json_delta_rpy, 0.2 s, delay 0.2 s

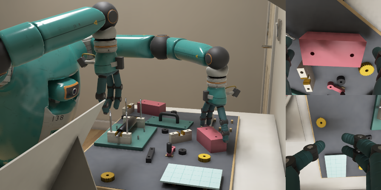R 432 -172 1009, 0 1 -100, -14 99 1, 26, tips 0 -22 146, 12 21 147, -12 21 147. L 652 114 869, 0 1 -100, 64 -77 -1, 126, tips 0 74 145, 12 -73 146, -12 -73 147. Base. Camera 898 -932 1285, -42 87 -27, 90 43 -2

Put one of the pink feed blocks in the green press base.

{"left": {"position": {"x": -0.2, "y": 0.2, "z": -0.9}, "grip": 0.97, "thumb": {"thumb_x": 0.0, "thumb_y": -4.4, "thumb_z": -0.1}, "index": {"index_x": 0.0, "index_y": 5.1, "index_z": -0.1}, "middle": {"middle_x": 0.0, "middle_y": 3.6, "middle_z": -0.1}}}
